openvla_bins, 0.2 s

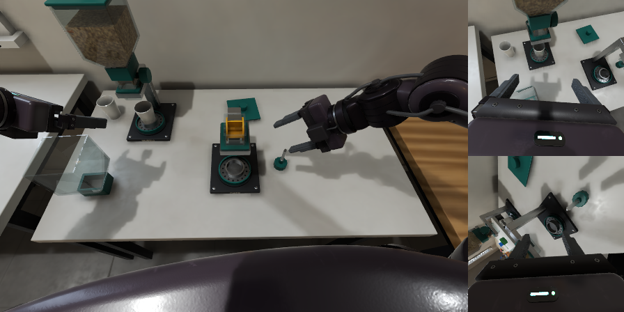R 132 -49 518, -63 20 75, 56 79 25, 66. L -331 -84 435, 21 -9 97, 95 28 -17, 110. Base. Camera 588, 0 -54 -84

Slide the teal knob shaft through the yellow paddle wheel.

136 135 137 153 128 113 153 128 128 128 128 128 128 255 128 128 128
